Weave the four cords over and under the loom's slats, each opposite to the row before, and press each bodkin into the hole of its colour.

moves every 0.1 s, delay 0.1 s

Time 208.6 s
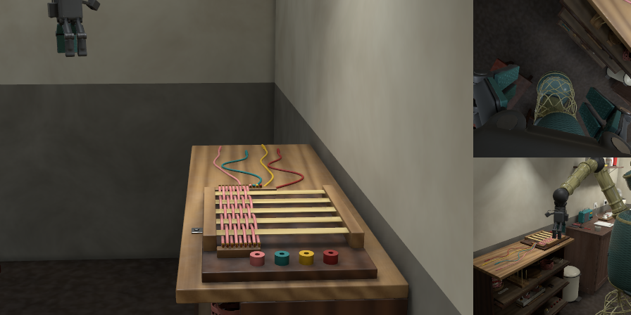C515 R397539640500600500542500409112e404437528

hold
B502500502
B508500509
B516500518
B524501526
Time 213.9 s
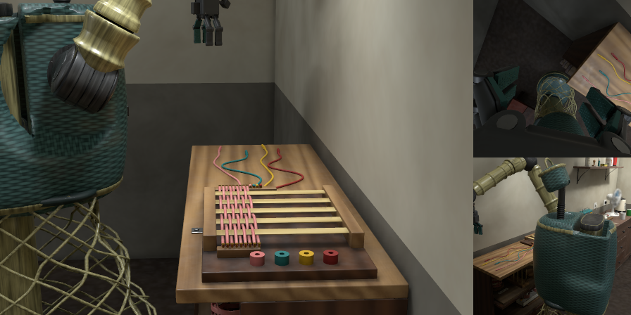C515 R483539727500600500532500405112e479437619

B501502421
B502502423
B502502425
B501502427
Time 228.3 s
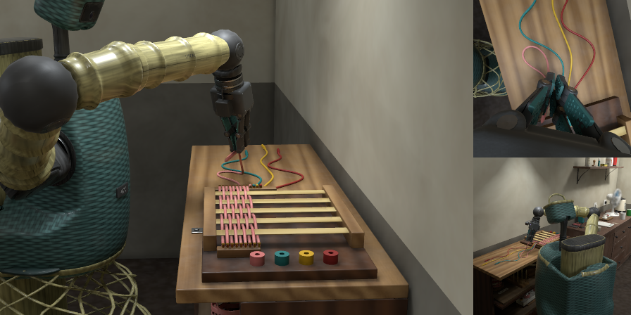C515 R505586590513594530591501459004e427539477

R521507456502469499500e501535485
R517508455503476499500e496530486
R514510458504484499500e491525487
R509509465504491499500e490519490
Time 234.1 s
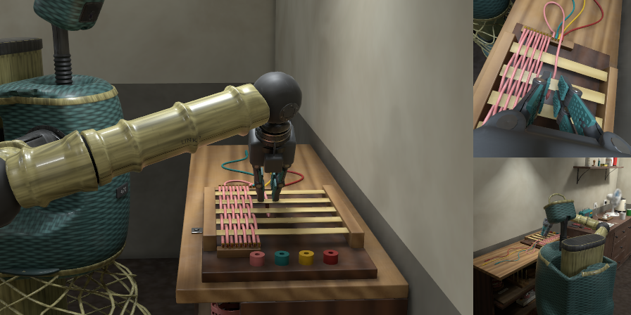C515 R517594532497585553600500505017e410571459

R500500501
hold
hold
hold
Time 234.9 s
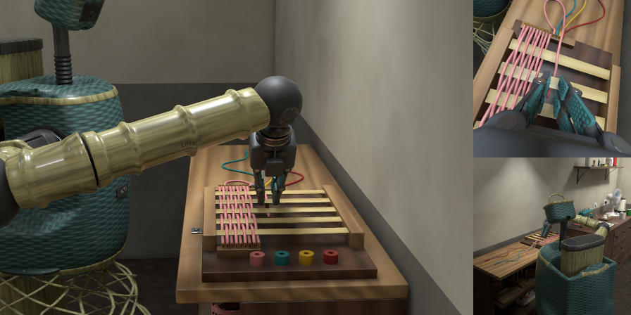C515 R517596531497585552600500506017e409572459

R500505501504500500500
R500502501509500501500
R500502501512500501500
R501502503513500500500
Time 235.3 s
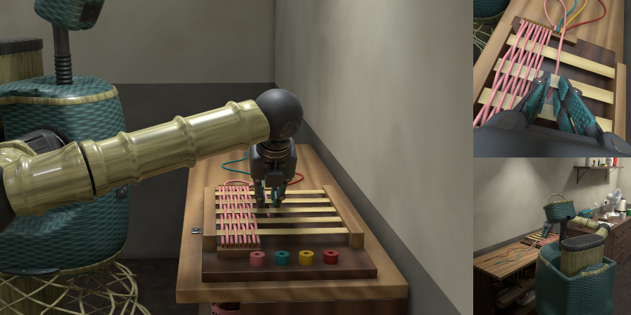C515 R517599531497582558600500506016e408575458

R500504506510500500500
R500505507505500500500
R500504506502500500500
hold
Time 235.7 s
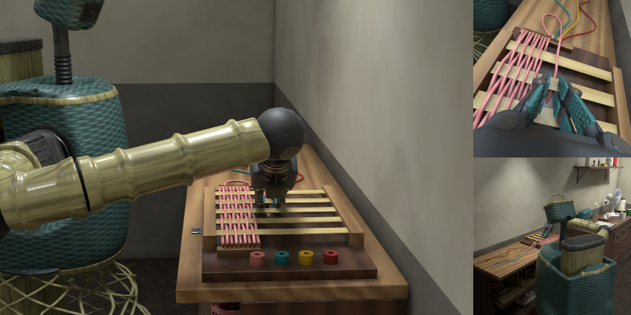C515 R517600532496573569600500505016e406578457

hold
R500503504500500500492
R500502503500500500492e500506499
R499502503500499500492e502503500
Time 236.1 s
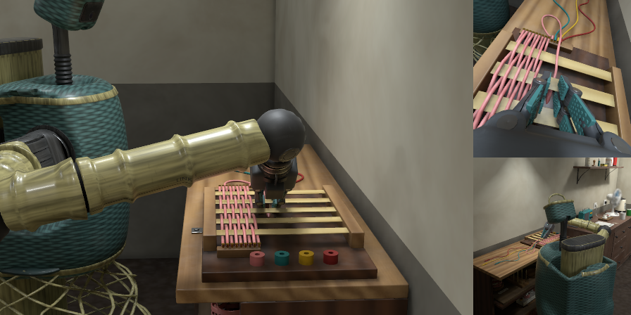C515 R517600532496572569600500505016e406578457

R498501503499499499492e500501500
R499501503e500501500
R499501502
R499497499
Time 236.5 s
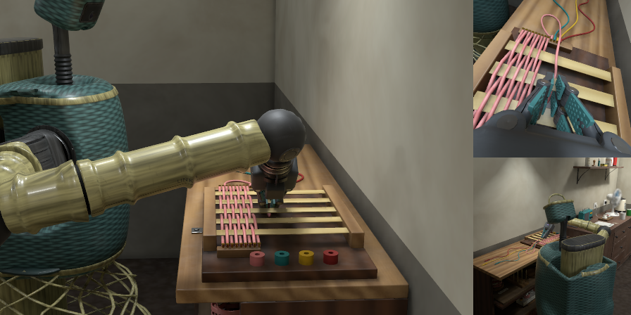C515 R518600532497572569600500505007e406580457

R499493495
R500492496495500500500
R500494501490500500500
R500497506486500499500
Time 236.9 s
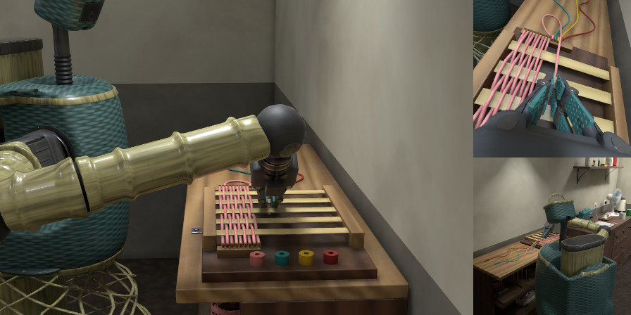C515 R517599530497574567600500505007e407578457

R500498508483500499500
R500499507482500500500
R500499506482500500500
R499499505484500499500
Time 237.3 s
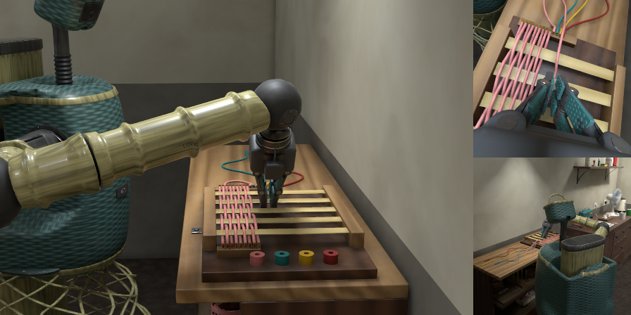C515 R517598533497588547600500505007e410571459

R499500503486500499500e509489505
R500499501488500500500
R501498499490500500500
R500497497491500500500
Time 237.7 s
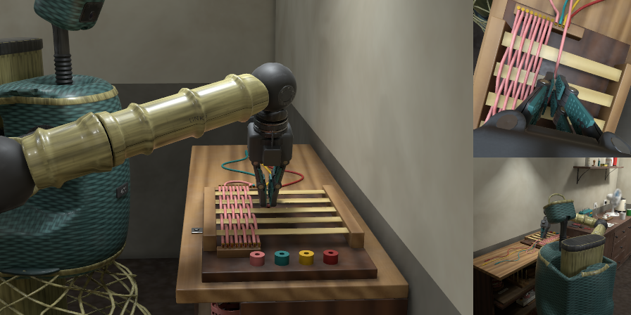C515 R517598534499596527600500505007e414565462

R500497496492500500500
R500496494495500500500
R500495492
R500493489502500500500
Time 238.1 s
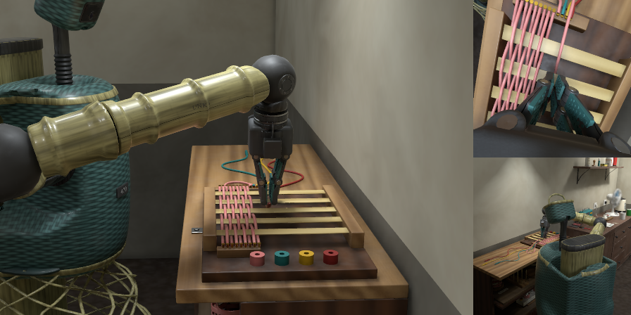C515 R517596532499599516600500505007e416562463

R501493487506500500500
R501493486511500500500
R500495485515500500500e487518492
R500499485517500501500
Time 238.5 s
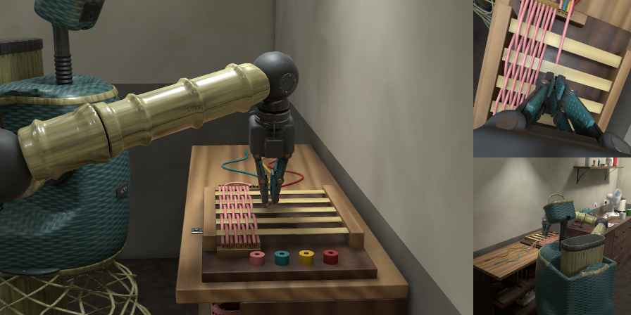C515 R518593526499597525600500505007e412564462

R501502488517500501500
R501503491516500500500
R500503494515500500500
R500502496511500500500
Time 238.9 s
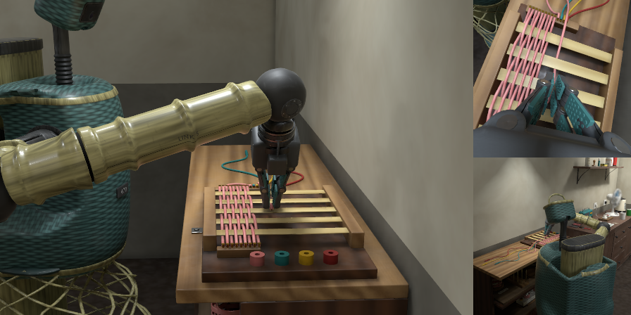C515 R518594521497587549600500505007e408571459

R500502499506500501500
hold
R500500501501500500500
hold
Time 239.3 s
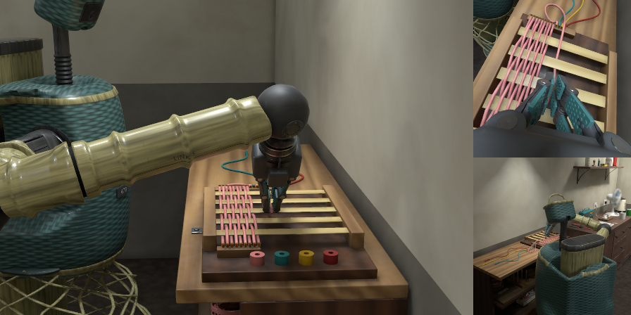C515 R518595519497581558600500505007e406574458

hold
R500500500499500500511
hold
hold
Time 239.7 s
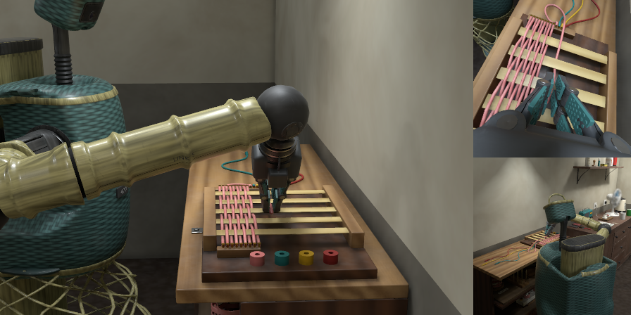C515 R518595519497581559600500505013e406574458

hold
R500498502499500500500
R500494506493500500500
R499490511485500499500
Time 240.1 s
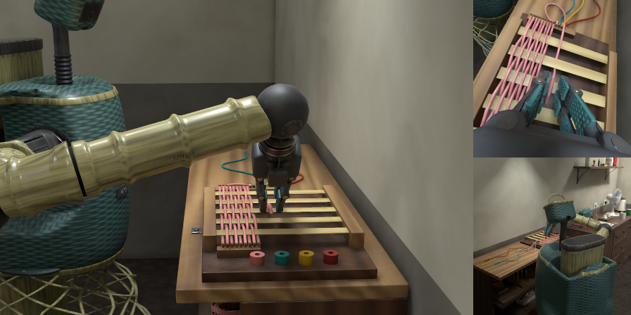C515 R518594520497582557600500505018e406574458

R499489518482500499500
R499492520483500499500e514483507
R500497513489500500500
R500499504
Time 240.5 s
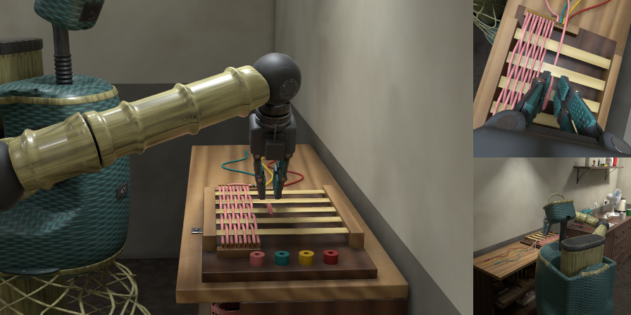C515 R518591527498594535600500506018e411567460

hold
hold
hold
hold
hold
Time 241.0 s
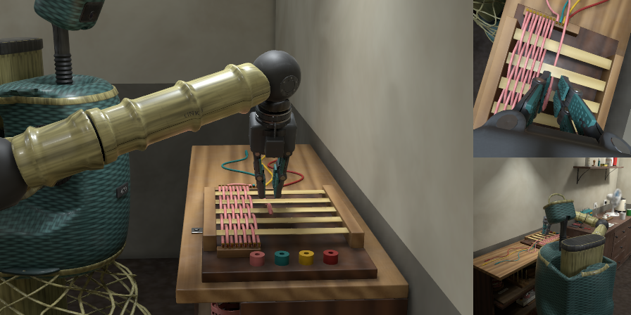C515 R518591527498594534600500505018e412566461

R500505508496501500500
R501511515493501500500
R501514515494501500500
R500515509496501500500
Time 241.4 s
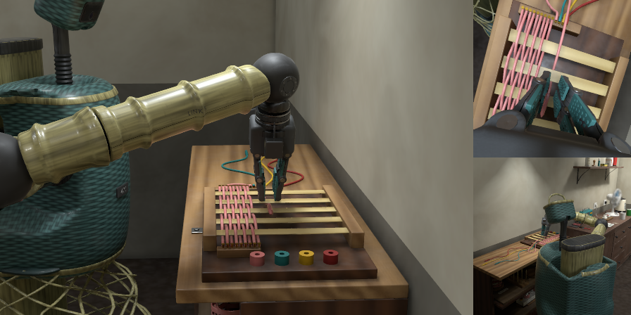C515 R518594531498596528600500504018e413564462

R499509503
hold
hold
hold
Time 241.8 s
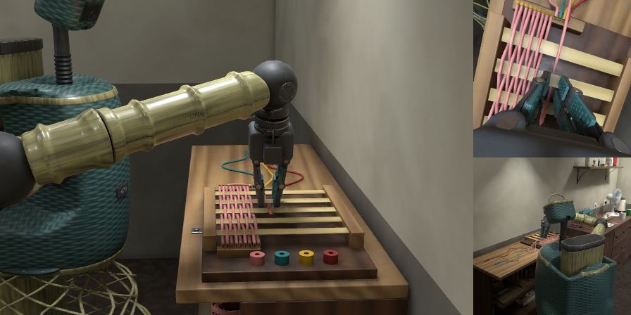C515 R518597532499597526600500504018e414564462

hold
R500500501500500500482
hold
hold
hold
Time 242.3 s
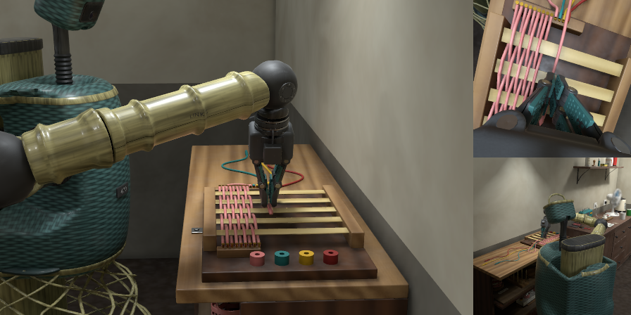C515 R518597532499597526600500504004e414564462

R500498500503500500500
R499495500507499500500
R498493499510499500500
R498492499511499500500
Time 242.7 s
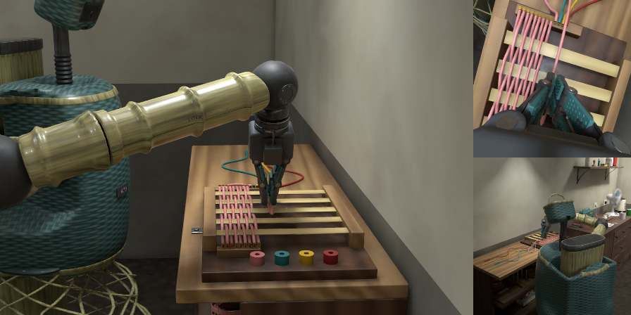C515 R517596532498595533600500504004e413565461

R498493499511499500500e494512496
R499495499511499500500
R500498498510500501500
R500498498510500501500
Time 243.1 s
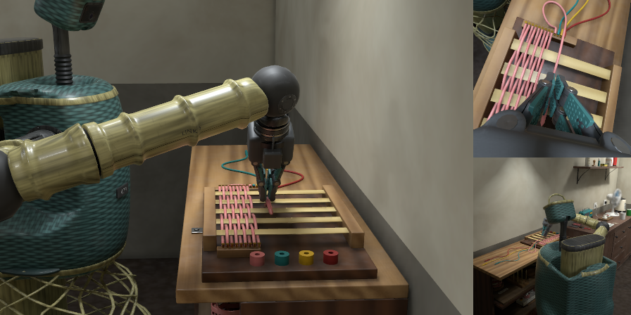C515 R517594531498588548600500506004e410570459

R500497498510500500500
R500498497509500500500
R500498496509500500500
R501497497510500500500
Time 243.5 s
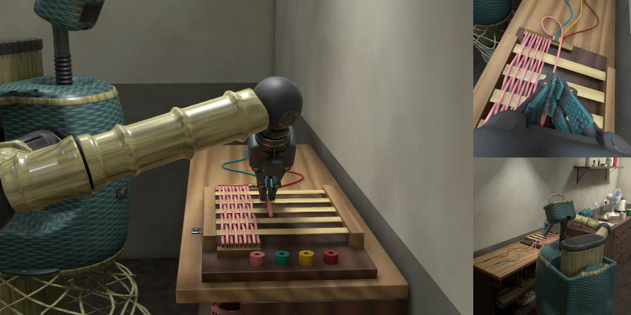C515 R517593530497580560600500505004e408573458

R500497495512500501500
R500498492515500501500
R501499489513500500500
R500503488507500500500
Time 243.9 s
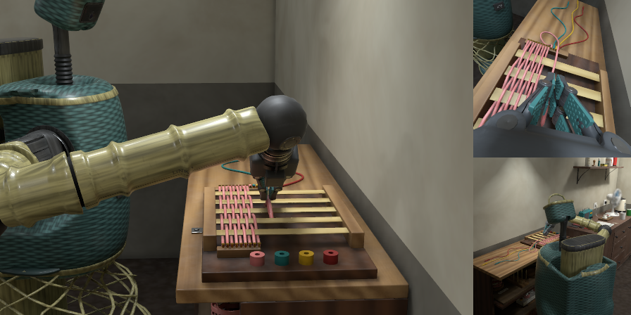C515 R517592527496567574600500505004e405577457

R501505489499500500500
R501506491492500500500
R500506492487500500500
R500506492485500499500e503495501
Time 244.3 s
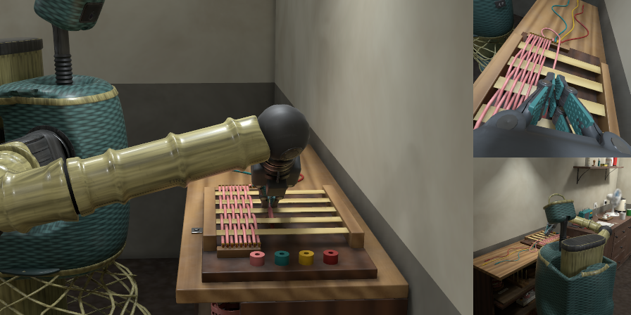C515 R517594522496570572600500505004e404579457

R500508492484500499500
R501510492483500500500
R501506494486500500500
R500502497
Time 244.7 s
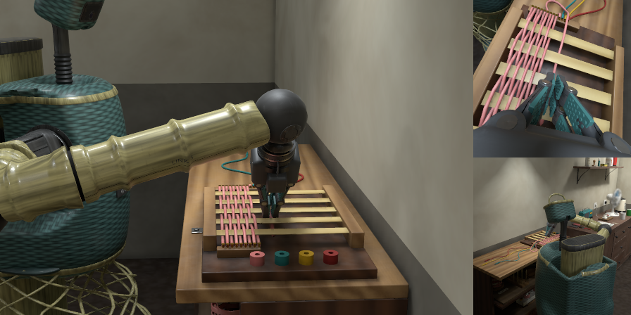C515 R518598518497584553600500505004e405575457

R500501499498500500500
hold
hold
hold
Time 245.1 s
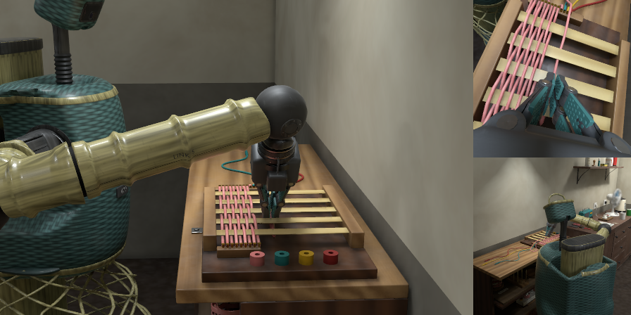C515 R518598517497586550600500505004e406574458

hold
R500500501500500500512
hold
hold
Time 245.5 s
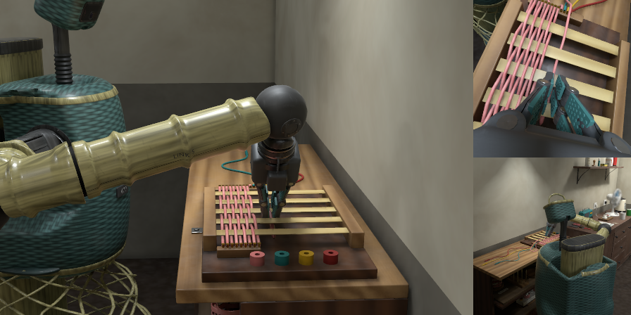C515 R518598517497586550600500505014e406574458

hold
R500496500
R500487498501500500500
R500483490502500500500
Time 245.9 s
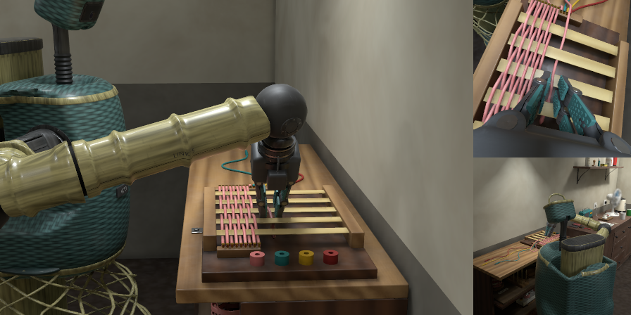C515 R518597517497586550600500505016e406574458

R500489474502500500500
R501499464
R501508474
R501513489
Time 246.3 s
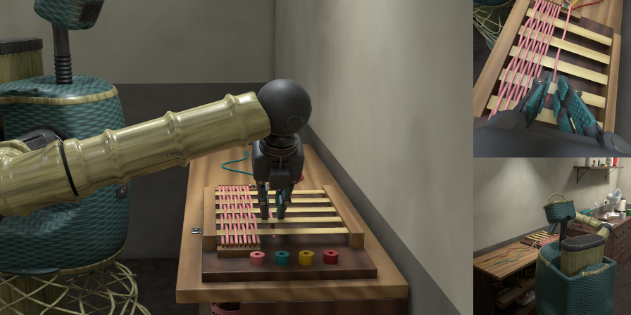C515 R518594505497585553600500505016e404573457

R501512498499500500500e499506499
R500509500500500500500e499506499
R500506501504500500500e499506499
R500502502509500500500e498510498
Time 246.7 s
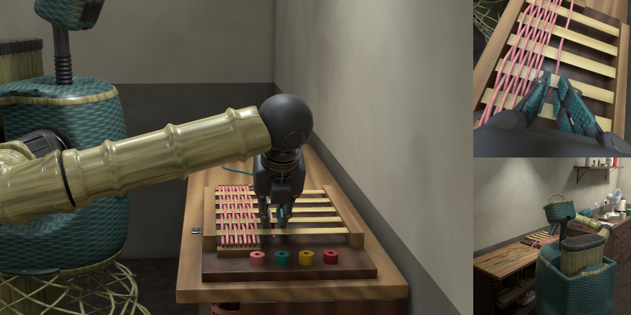C515 R518599504497585553600500505016e404576457

R500501502513500500500
R500502503514500500500
R500504506509500500500
R499504508504500501500
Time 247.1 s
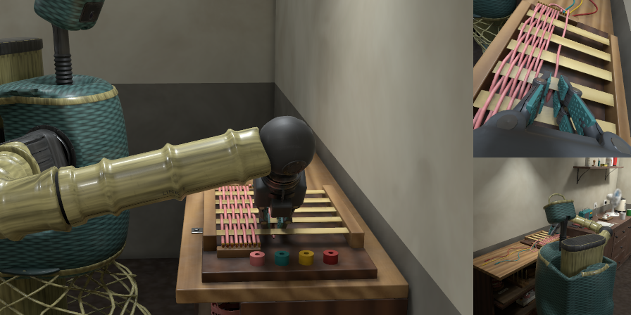C515 R518600505497574568600500505016e403580456

R499503507
hold
hold
R499502505500499500492
R499502503500499500492
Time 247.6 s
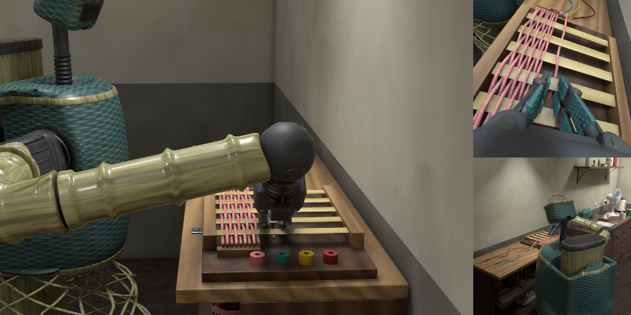C515 R518600505497572569600500505016e402581456

R499502503500499500492
R499502503500499499492
hold
R499501502
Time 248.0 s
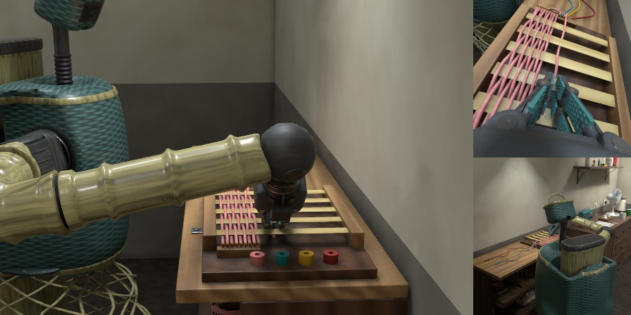C515 R518600505497572569600500505007e402581456

R500497499
R500493496498499500500
R500492496494499499500
R500494500490500499500
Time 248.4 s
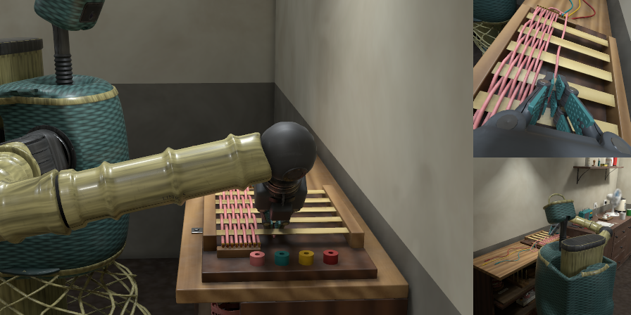C515 R518600504496573569600500505007e403580456

R500496505486500500500
R500497508484500500500
R499499508482500499500
R499499506482500499500
